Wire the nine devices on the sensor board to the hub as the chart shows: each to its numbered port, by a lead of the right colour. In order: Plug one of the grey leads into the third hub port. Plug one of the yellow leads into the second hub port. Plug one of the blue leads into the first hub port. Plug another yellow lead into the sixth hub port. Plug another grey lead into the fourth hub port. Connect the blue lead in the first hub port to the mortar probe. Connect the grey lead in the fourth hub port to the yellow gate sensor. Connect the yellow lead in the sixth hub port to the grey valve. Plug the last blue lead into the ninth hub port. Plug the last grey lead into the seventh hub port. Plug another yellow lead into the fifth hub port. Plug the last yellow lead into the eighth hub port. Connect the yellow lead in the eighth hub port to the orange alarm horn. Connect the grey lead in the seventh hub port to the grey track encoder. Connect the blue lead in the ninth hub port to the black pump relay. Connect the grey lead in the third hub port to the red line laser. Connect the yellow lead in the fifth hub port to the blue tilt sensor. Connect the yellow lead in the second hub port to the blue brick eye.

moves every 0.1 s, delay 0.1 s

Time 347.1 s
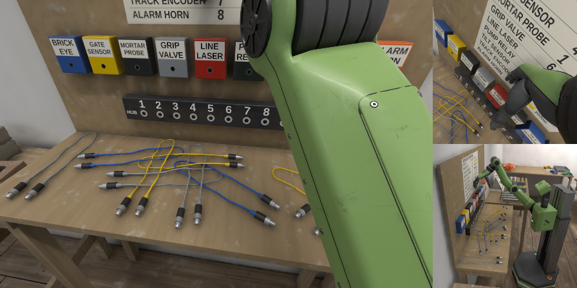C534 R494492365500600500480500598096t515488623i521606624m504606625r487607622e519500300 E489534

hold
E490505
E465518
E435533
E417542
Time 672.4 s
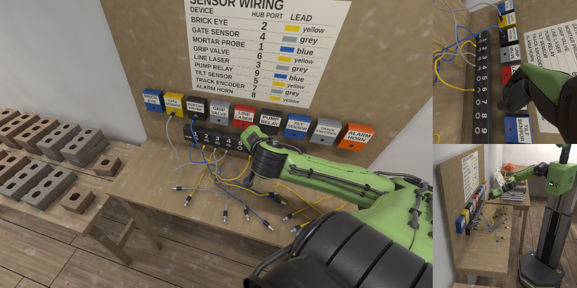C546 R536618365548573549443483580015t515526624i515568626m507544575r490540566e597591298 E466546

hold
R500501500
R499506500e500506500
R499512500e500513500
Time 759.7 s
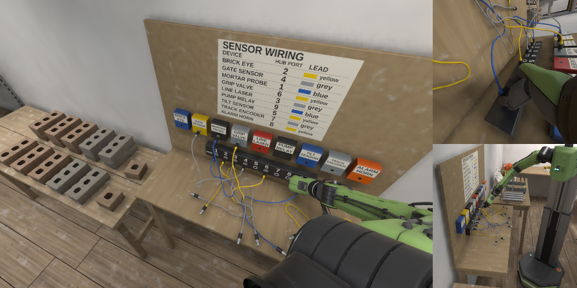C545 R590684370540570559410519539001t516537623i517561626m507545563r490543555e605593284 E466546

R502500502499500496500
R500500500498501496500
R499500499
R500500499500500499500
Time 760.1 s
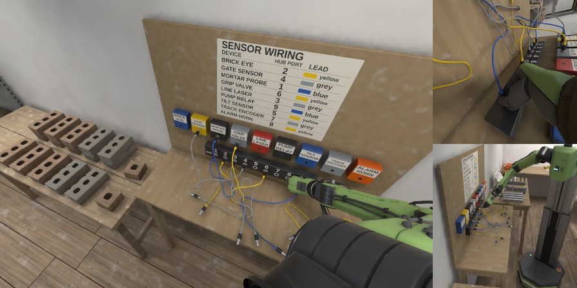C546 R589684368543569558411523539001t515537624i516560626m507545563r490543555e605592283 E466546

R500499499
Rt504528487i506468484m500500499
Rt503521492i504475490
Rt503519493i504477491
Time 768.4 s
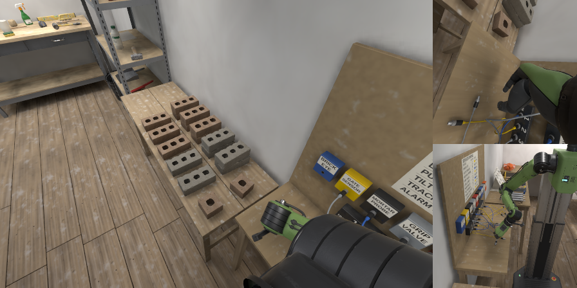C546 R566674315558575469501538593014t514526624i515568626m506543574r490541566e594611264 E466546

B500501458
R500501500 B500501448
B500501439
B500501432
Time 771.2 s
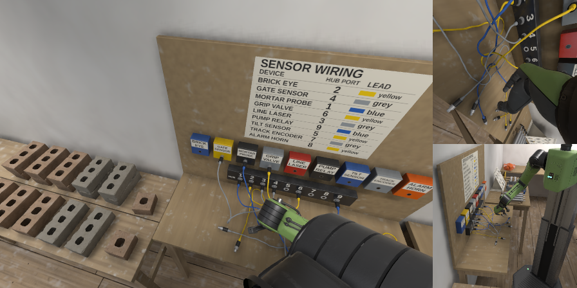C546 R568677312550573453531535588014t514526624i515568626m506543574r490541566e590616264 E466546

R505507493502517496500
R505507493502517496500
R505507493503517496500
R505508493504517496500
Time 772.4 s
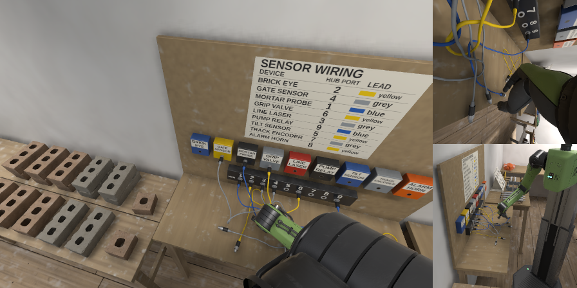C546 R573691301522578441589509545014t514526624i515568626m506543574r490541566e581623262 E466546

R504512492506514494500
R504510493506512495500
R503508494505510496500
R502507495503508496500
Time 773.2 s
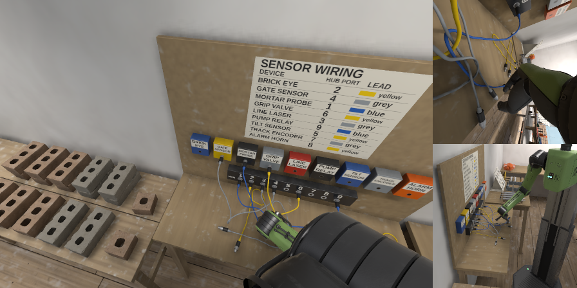C546 R575698297516582445597496523014t514526624i515568626m506543574r490541566e577625261 E466546

R505507499
R509515498501500501500
R509518496
R508517495500501501500
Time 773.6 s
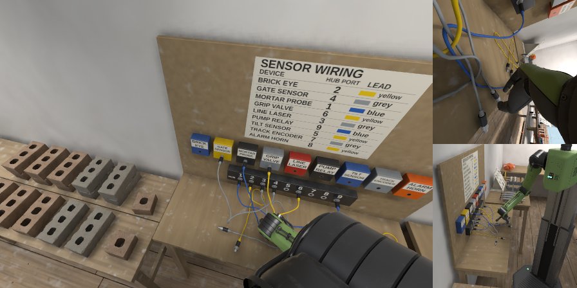C546 R578703296515582445597497523014t514526624i515568626m506543574r490541566e577625260 E466546

R505516495
R503514496500501501500
R501511497500500501500
R499507498500500501500
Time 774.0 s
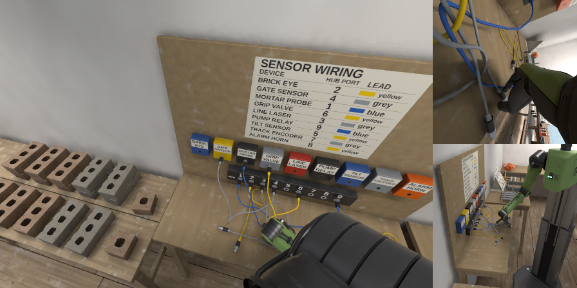C546 R580708294514582445598498521014t514526624i515568626m506543574r490541566e575626260 E466546

R499504499
Rt501499501
Rt502499501
hold
Rt502503501i501495500
Rt502504500i501494500
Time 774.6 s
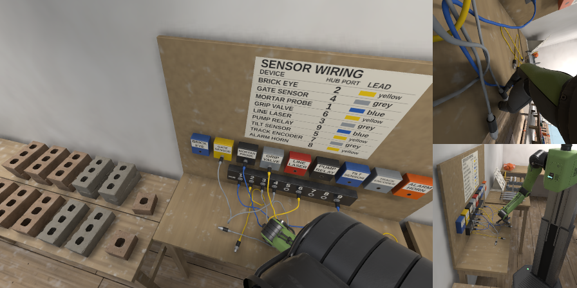C546 R580709294513582445598499521013t513528624i514569626m507543574r490541566e575627261 E466546

Rt502505500
Rt502506500i501492500
Ri501491499
R499504498500500501500t501505500i501491499
Rt501505500i501489499
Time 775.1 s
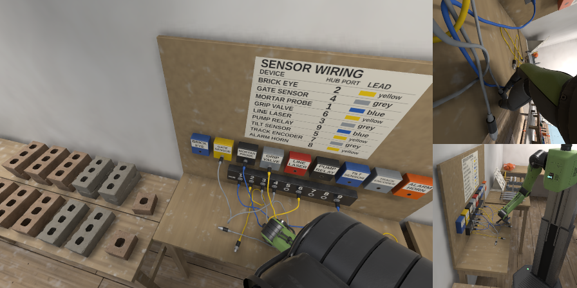C546 R580709294514582445598498521008t514532625i515567627m507543574r490541566e575626261 E466546

Rt501506500
R498504498t501505500i502488499
Rt501505499i502488497
Rt502515494i504477492m500500498r500500498
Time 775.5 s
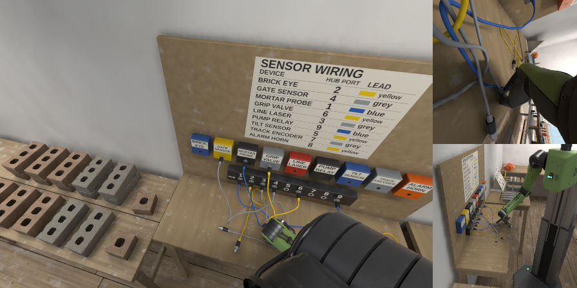C546 R580709294514582445598498521002t514536625i515564628m507543574r490541566e575626261 E466546

Rt504525489i506468486m500500497r500500497
R497504498t504528487i507466484m500500497
R497500498500500501500t504528487i507465484m500500497r500500497
R497495498500499500500m500500497r500500497
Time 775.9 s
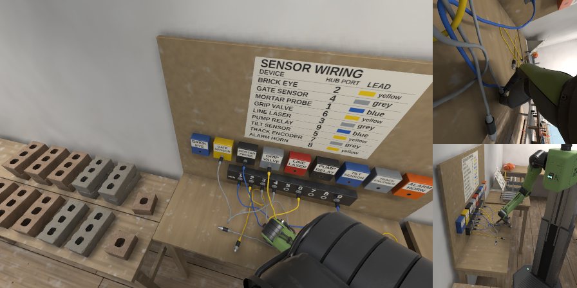C546 R580709294514582445598498521000t515538624i515562627m507543571r490541563e575626261 E466546

R498490499t503525489i506470487m500500497
R499488500500499499500t502517493i504478492m500500497r500500497
R499488500t501514495i503482494m500500497
R499489500500499499500m500500497r500501497
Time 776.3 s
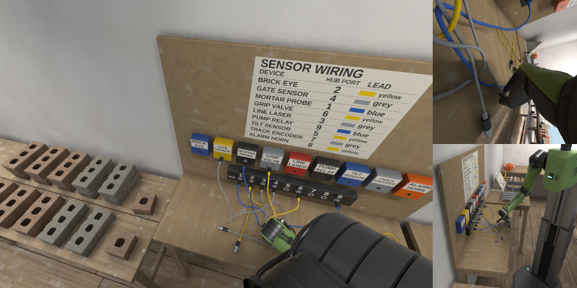C546 R579705294515582445597497523001t515536624i515561627m507543568r490541560e577625259 E466546

Rt502516495m500500497
R500498500r500501498
hold
Rm500501498r500501499
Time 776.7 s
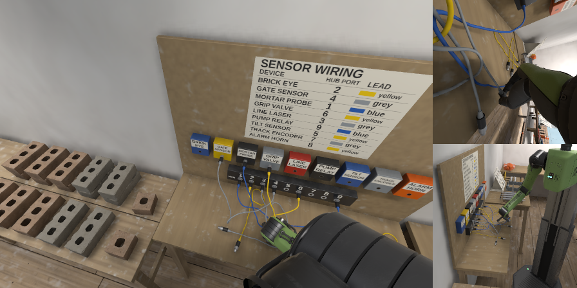C546 R579702294516582445597497523001t515536625i515561627m507544564r490542557e578625259 E466546

hold
R500500501t502518494i503481494
R502499508501497501500t502519493i504479493
R504498517502493503500t502520493
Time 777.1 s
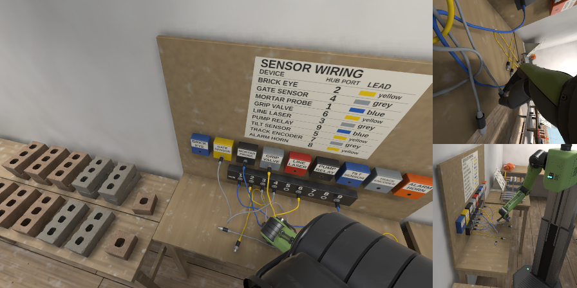C546 R579702294516582445597497524002t515536625i515561627m507545563r490543556e579624260 E466546

R505497525502488505500i503479492
R505496530503485506500
R506496531503484506500
R506496529503483506500
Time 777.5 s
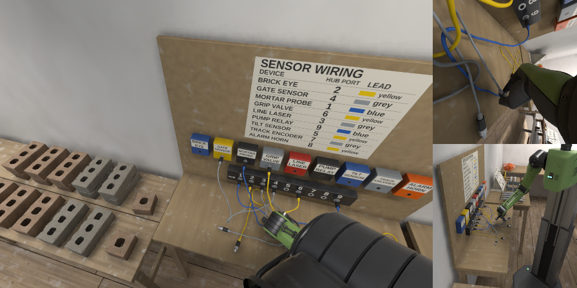C546 R581701304519585450592502539002t514536625i515560627m507545562r490543556e582622262 E466546

R507497525503483505500
R508498520503483505500
R508499518503482505500
R508499516502482504500
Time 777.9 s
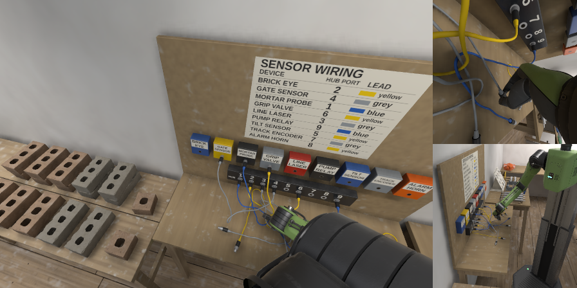C546 R585700316524588459579507561002t514536625i515560627m507545562r490543556e587618265 E466546

R508498514502483504500
R508499512502483504500
R508499510502482504500
R507498510502482504500
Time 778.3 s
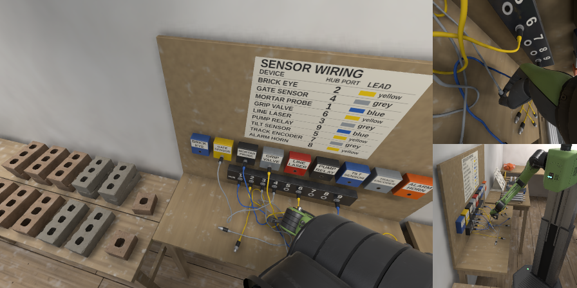C546 R589700323528591470557510582002t514536625i515560627m507545562r490543556e595610265 E466546

R505498509501482504500
R504499508501483504500t502519493i504478492
R504499507501484504500
R503498506501486503500
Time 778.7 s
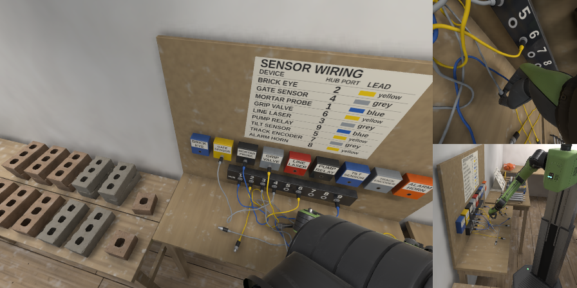C546 R591700327529593478535511593002t514536625i515560627m507545562r490543556e600605266 E466546

R502498504500488503500
R502499503500491502500
R501500501500495502500
hold
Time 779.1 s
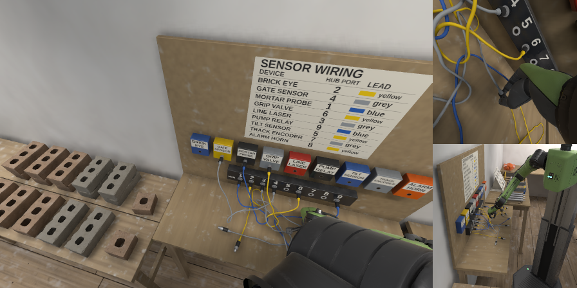C546 R592699329529594484516512598002t514535625i516560627m507545562r490543556e604599267 E466546

R500499500500500500500
hold
hold
hold
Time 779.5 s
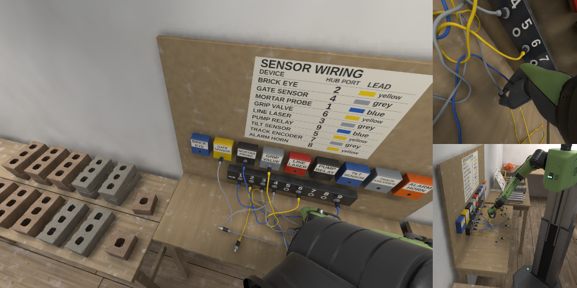C546 R592699329529594484516512598002t514535625i516560627m507545562r490543556e604599267 E466546

hold
B500500492
B500500477
B499500465
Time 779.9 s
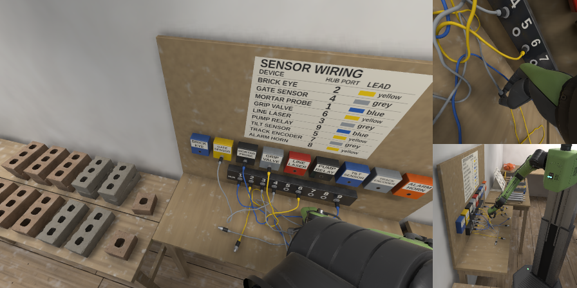C546 R592699329529594484516512598002t514535625i516560627m507545562r490543556e605599266 E466546

R501500499 B499500467
B500500482
R499500501
hold
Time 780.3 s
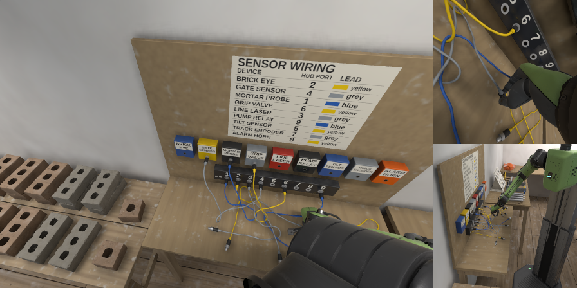C545 R592699329528595484516512598002t514535625i516560627m507545562r490543556e603599268 E466546

hold
hold
hold
hold
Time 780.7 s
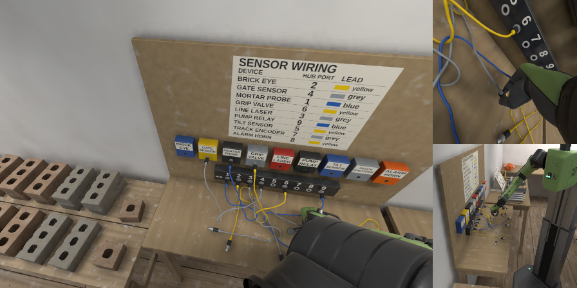C546 R592699329529594484516512598002t514535625i516560627m507545562r490543556e604599267 E466546

hold
hold
hold
hold
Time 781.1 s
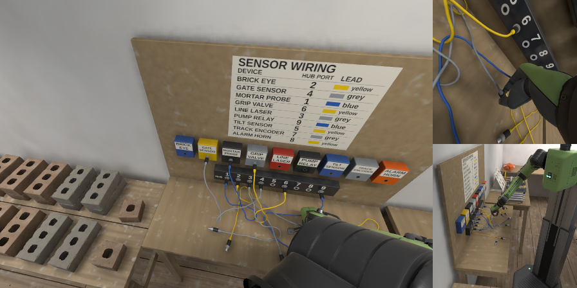C546 R592699329529594484516512598002t514535625i516560627m507545562r490543556e604599267 E466546

hold
hold
hold
hold
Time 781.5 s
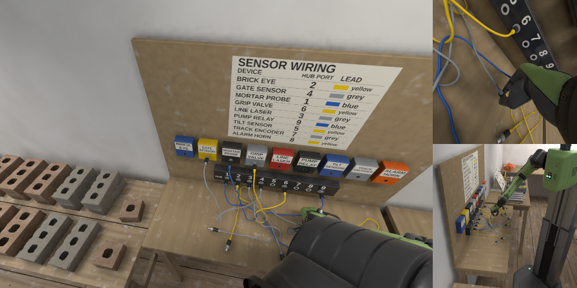C546 R592699329529594484516512598002t514535625i516560627m507545562r490543556e603599267 E466546

hold
hold
hold
hold
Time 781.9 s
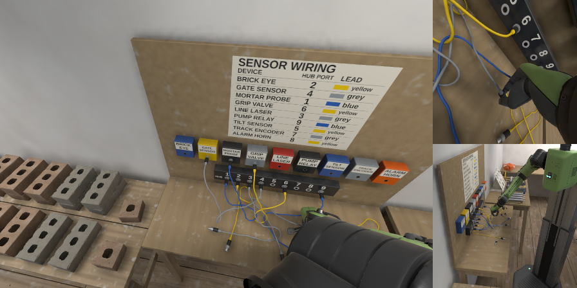C546 R592699329529594484516512598002t514535625i516560627m507545562r490543556e604599267 E466546

hold
hold
hold
hold
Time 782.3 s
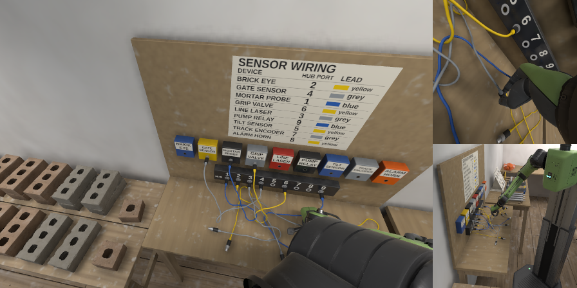C546 R592699329529594484516512598002t514535625i516560627m507545562r490543556e604599267 E466546

hold
hold
R499501502500496501500
R497502504500492502500
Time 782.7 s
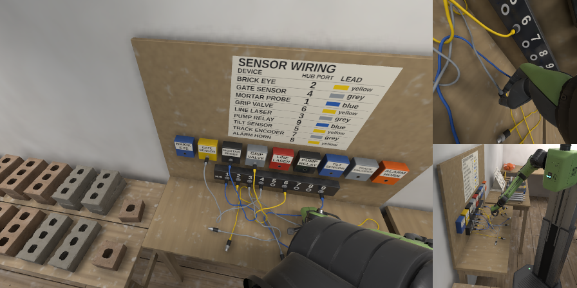C546 R592699329529594484516512598002t514535625i516560627m507545562r490543556e604599267 E466546

R496502506500488502500
R496502508501485503500
R496502509501483503500
R496502509502482503500
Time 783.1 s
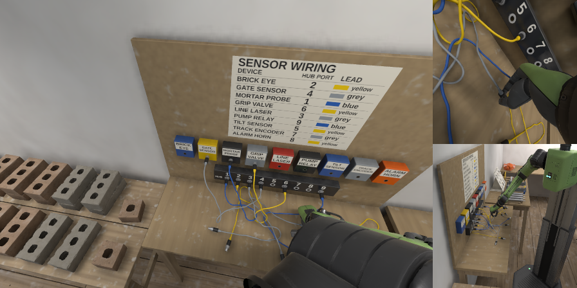C546 R590700332528595489499512599002t514535625i516560627m507545562r490543556e604598268 E466546

R496501509502482503500
R496500509503482503500
R497499509503482503500
R498498509504483503500
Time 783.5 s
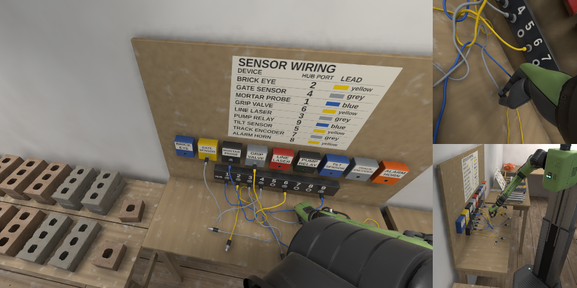C546 R588701336525597500471508595002t514535625i516560627m507545562r490543556e605597269 E466546

R498496508504483503500
R498495508505483503500
R499494508505483502500
R499493507506483502500
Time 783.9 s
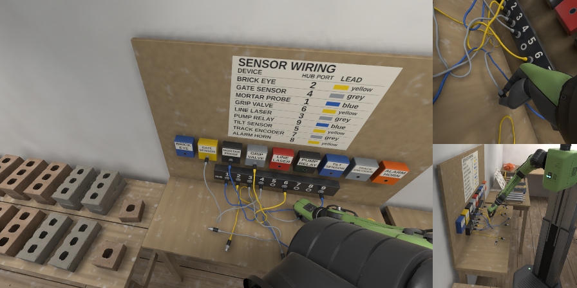C546 R587699341519597513445499583002t514535625i516560627m507545562r490543556e606595272 E466546

R500492506506483503500
R500491506507484503500
R500490506507484502500
R499490506508484502500
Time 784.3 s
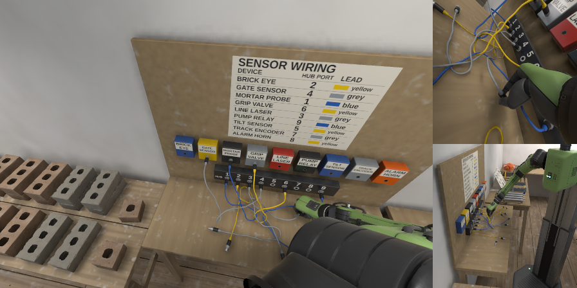C546 R587696344511596525428491568002t514535625i516560627m507545562r490543556e606594273 E466546

R499489505509484502500
R499488504509485502500
R499488504510485501500
R499487504511486501500
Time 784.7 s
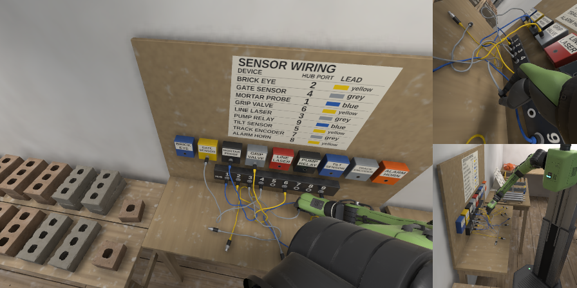C546 R586691347500592540413480545002t514535625i516560627m507545562r490543556e606593276 E466546

R499487503511486502500
R498487502511486501500
R498488502512488501500
R497489501512490501500
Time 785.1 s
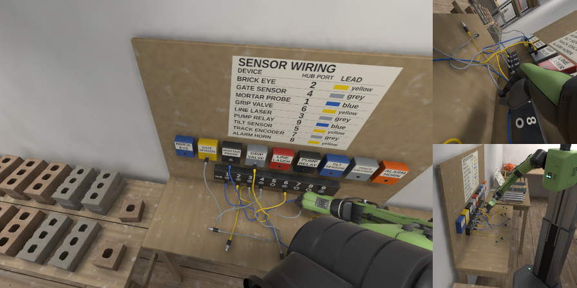C546 R586685348489585552407474524002t514535625i516560627m507545562r490543556e605594277 E466546

R496493502510493499500
R496497506507496497500
R497501509503500496500
R498503511501503496500t503521492i504477491
